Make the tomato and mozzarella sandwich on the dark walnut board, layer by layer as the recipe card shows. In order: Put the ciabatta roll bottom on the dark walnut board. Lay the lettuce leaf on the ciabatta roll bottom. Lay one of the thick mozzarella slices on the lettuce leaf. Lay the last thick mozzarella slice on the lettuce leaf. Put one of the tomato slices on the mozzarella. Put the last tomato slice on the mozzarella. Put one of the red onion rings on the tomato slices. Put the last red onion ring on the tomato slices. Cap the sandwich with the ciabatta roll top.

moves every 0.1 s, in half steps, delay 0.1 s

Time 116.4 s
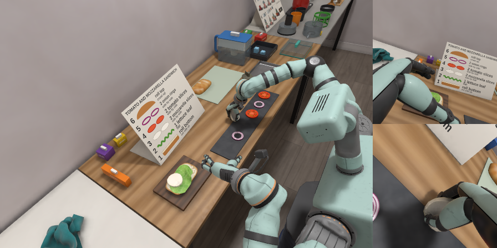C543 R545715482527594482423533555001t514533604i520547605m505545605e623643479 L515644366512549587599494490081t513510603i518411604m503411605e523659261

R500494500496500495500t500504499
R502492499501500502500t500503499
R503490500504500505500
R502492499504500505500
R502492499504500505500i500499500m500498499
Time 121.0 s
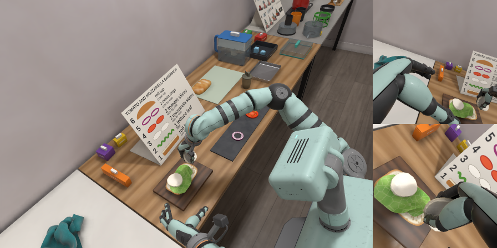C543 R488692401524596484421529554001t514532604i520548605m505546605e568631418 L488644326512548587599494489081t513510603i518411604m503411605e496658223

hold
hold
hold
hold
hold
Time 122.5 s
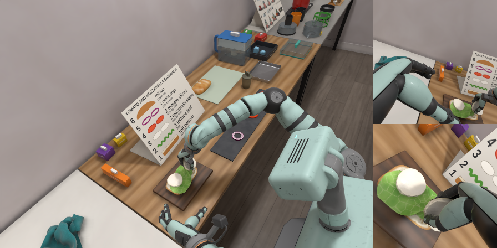C543 R487702400525595483421530554001t514532604i520548605m505546605e565635418 L488644327512549586599494489081t513510603i518411604m503411605e495658222

R496516505492500489500
R495514506493500490500
R493510508494500492500
R496504505
hold
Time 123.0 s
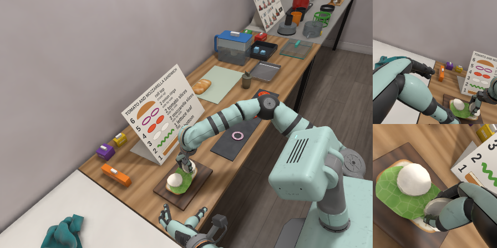C543 R485707401534591477425541551001t514532604i520548605m505546605e560642417 L488644327512549586599494489081t513510603i518411604m503411605e495658222

R503496500
hold
hold
R502494496
R502492489
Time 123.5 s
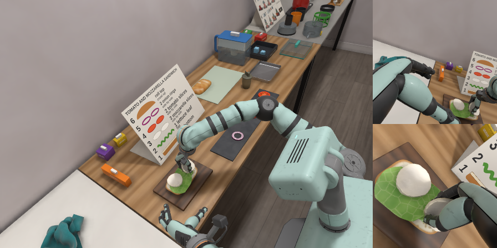C543 R485707401535591477425542551001t514532604i520548605m505546605e560642417 L488644327512549587599494489081t513510603i518411604m503411605e495658222

R502494486
R503498488
R502500493504500509500t499502500m500499500
R503498498510500517500t499499500i500501500m500502500
R504496499513502520500t499497500i500502500m500504500
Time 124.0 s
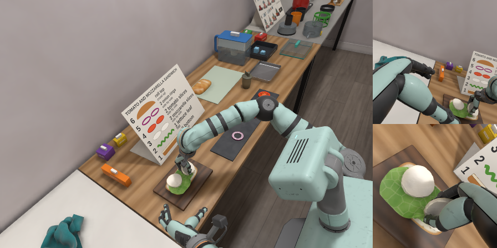C543 R485707399532592478424539552002t514532604i520547605m505546605e560641416 L488644327512549587599494489081t513510603i518411604m503411605e495658222

R503498500513502520500t499497500i500503501m500504500
R501498502513500520500t500494500i500505501m500506500e509484498
R501498502513500520500t500496500i500503500m500504500
R498498504510500517500t500493500i500507500m500507500
R495498506508500511500t500498500i500502500m500502500
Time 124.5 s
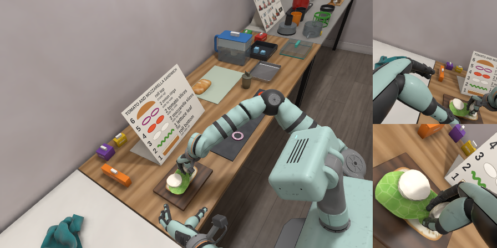C543 R484708399514599490419517556013t513526604i520552606m505552605e564635416 L488644327512549587599494489081t513510603i518411604m503411605e495659222

R492496506506500508500t500494500i500507500m500506500
R494496505505500506500t500498500i500502500m500503500
R496498505t500493500i500507500m500508500
R498498504t500498500i500501500m500502500
R498496504t500493500i500506500m500506500
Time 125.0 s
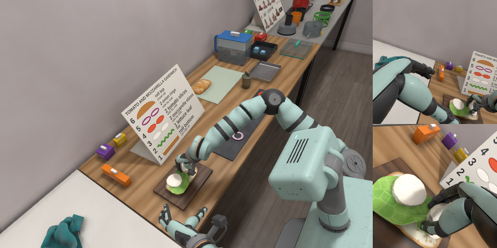C543 R481708401506600495418508556026t512521604i520558606m505559605e564635416 L488644327512549586599494489081t513510603i518411604m503411605e495658222

R498496504t500498500i500502500m500501500
R498496504t500493500i500507500m500506500
R498494504t500490500i500510500m500509500
R500480503
R501462504
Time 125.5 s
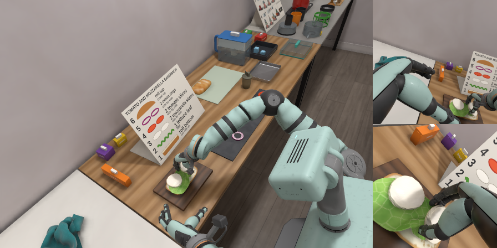C543 R480707402507600495418508556042t512512604i520567606m505567605e563636416 L488644327512549586599494489081t513510603i518411604m503411605e495658222

R506450515500502503500
R516450531499506506500
R531464554499512508500
R548480577497518510500e552488536
R555486586497522512500
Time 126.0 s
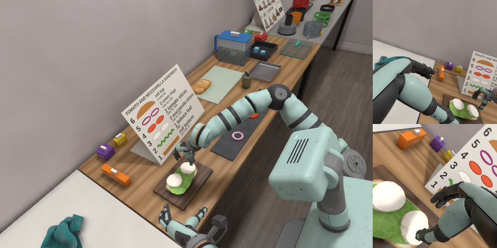C543 R483697409502600495420505560053t512507604i520572606m505572605e570631420 L488644327512549587599494489081t513510603i518411604m503411605e495658222

R557488590496526515500
R557488590496528515500
R557490590498530517500
R555490586496530518500
R554490585496530518500
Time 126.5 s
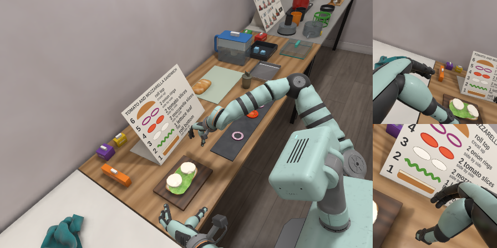C543 R497694434486599492437497578053t512507604i520572606m505572605e589630431 L488644327512549587599494489081t513510603i518411604m503411605e495659222

R552490583496530518500e554508519
R553490580496532518500e553512518
R552488579496532518500e552530523
R552490579498530517500
R550490580498530517500
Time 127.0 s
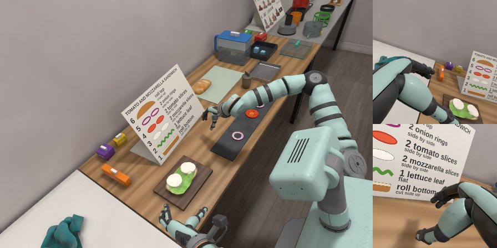C543 R510692456467594495464492593053t512507604i520572606m505572605e607635438 L488644327512549587599494489081t513510603i518411604m503411605e495659222

R550490580496532518500
R552490579496532518500
R553490580497530520500
R554490585499530518500
R555490586498530517500e521510502
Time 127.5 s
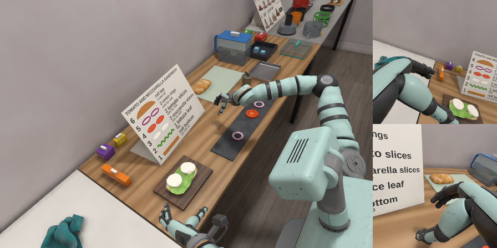C543 R523690479450587503493493600053t512507604i520572606m505572605e620641441 L488644327512549586599494489081t513510603i518411604m503411605e495659223

R555488586498528517500e516506501
R554488585496526515500
R550490580498524514500
R546490571498520511500
R535492554500514507500
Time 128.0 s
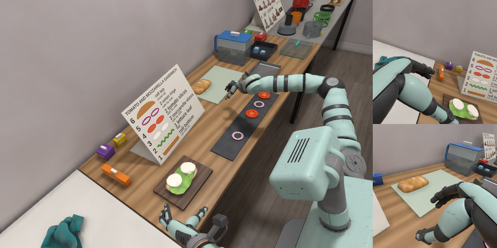C543 R537688504440579514520497598053t512507604i520572606m505572605e626644441 L488644327512549586599494489081t513510603i518411604m503411605e495659222

R524492535501508504500
R512494516
R504494502501502502500
R500496497
hold
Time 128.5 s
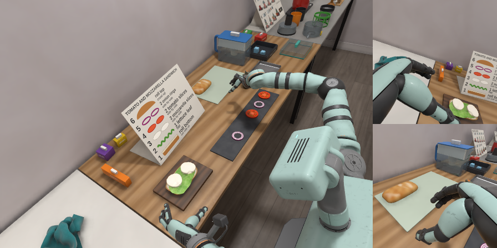C543 R543687513438576518527499596053t512507604i520572606m505572605e626646441 L488644327512549586599494489081t513510603i518411604m503411605e495659222

hold
hold
R500496497
R499496496
R499496496
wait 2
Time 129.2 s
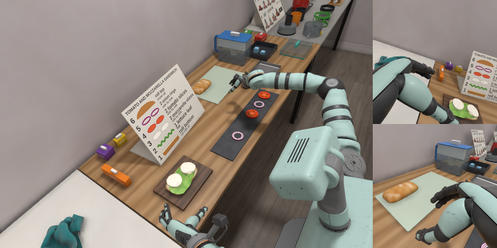C543 R542687513438576519527498596053t512507604i520572606m505572605e626646441 L488644327512549586599494489081t513510603i518411604m503411605e495659222

hold
Rt500499500i499502500m500497499
Rt500494501i497507501m499485493
Rt501488500i495513499m499468476
Rt501485499i495513498m500469464
Ri495509498m501481469
hold
